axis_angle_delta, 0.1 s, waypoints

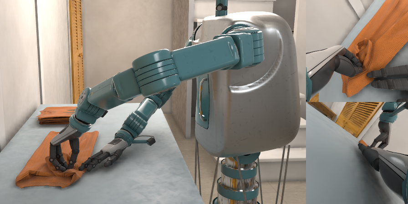R 460 99 732, 20 34 -92, 65 65 39, 30, tips 55 104 74, 27 144 96, 4 155 100. L 571 163 802, -8 2 -100, -97 24 8, 0, tips 15 -41 123, 21 -55 125, 4 -57 124. Base. Camera 411 1287 1247, -8 -97 -22, -100 8 1

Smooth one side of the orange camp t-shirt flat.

right position: 0.0 -0.1 -0.4; rotation: -0.60 0.79 -0.11 0.9; gripper: 2.8; thumb: 0.0 0.0 0.0; index: 0.0 0.0 0.1; middle: -0.1 -0.8 0.9
left position: 0.7 -0.1 0.0; rotation: 0.07 0.21 -0.98 0.7; gripper: 0.1; thumb: 0.0 0.2 0.1; index: 0.0 0.1 -0.1; middle: 0.0 -0.1 0.0
base: 0.0 0.0 0.0
